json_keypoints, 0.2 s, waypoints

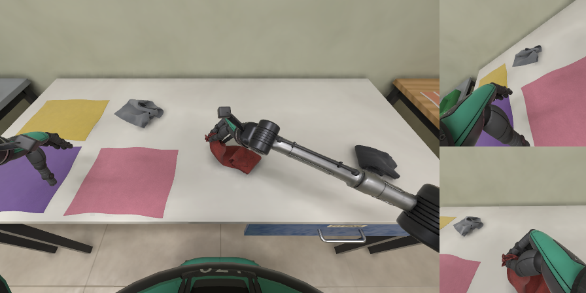R 493 24 909, 9 65 -76, 99 -14 -1, 0, tips 14 38 125, 21 53 126, 1 52 126, -13 47 122, -28 49 109. L 375 438 938, 0 -1 -100, -98 -18 0, 96, tips 15 12 123, 21 -106 124, 4 -106 125, -12 -107 122, -28 -105 102. Base. Head 0 49. Camera 104 0 1359, 61 0 -79, 0 -100 0
{"right": {"points": [482.0, -53.7, 1000.4, 482.8, 25.1, 909.4, 502.6, 22.3, 909.3], "thumb": [14.3, 38.5, 125.0], "index": [21.5, 52.5, 126.3], "middle": [1.1, 51.8, 125.7], "ring": [-12.7, 47.0, 122.1], "little": [-28.0, 49.1, 108.8]}, "left": {"points": [375.1, 439.2, 1058.0, 318.4, 427.5, 937.9, 432.5, 448.8, 938.1], "thumb": [15.0, 12.1, 122.9], "index": [21.2, -105.8, 124.2], "middle": [3.8, -106.2, 125.3], "ring": [-12.4, -107.1, 121.7], "little": [-27.7, -104.6, 101.9]}, "base": [0.0, 0.0, 0.000], "head": [0.001, 0.850]}

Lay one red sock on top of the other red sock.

{"right": {"points": [453.4, -128.9, 954.2, 473.2, -23.6, 899.4, 492.4, -29.1, 899.3], "thumb": [20.6, 80.4, 101.9], "index": [18.5, 27.1, 114.5], "middle": [4.7, 38.9, 119.0], "ring": [-12.6, 47.5, 121.9], "little": [-27.8, 49.0, 108.7]}, "left": {"points": [375.4, 439.0, 1057.7, 318.7, 427.9, 937.6, 432.9, 448.3, 937.8], "thumb": [15.2, 13.4, 123.0], "index": [20.9, -106.1, 124.3], "middle": [3.6, -106.3, 125.7], "ring": [-12.4, -107.2, 121.3]}, "base": [-0.2, 0.0, -0.001]}
